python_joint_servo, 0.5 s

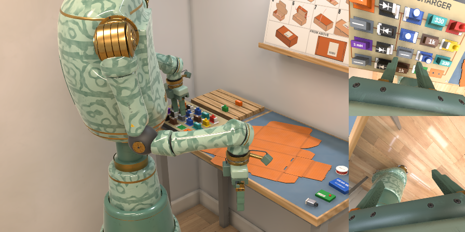R joints 6 -2 14 100 130 130 119, 361 -308 58, 0 0 -100, 0 -100 0, 110. L joints -37 42 -6 127 50 -91 94, 175 339 49, 8 5 -100, 60 -80 1, 41. Torso joints 478. Base. Camera 248 -1554 927, -5 90 -43, 100 2 -7
right.servo_j([0.105, -0.029, 0.238, 1.749, 2.273, 2.274, 2.071])
right.gripper.move(0.110)
left.servo_j([-0.646, 0.737, -0.101, 2.222, 0.872, -1.588, 1.634])
left.gripper.move(0.041)
torso.move(0.478)
base.move(0.000, 0.000, 0.000)

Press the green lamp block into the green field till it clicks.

left.servo_j([-0.233, 0.781, -0.146, 1.926, 1.127, -1.698, 1.528])
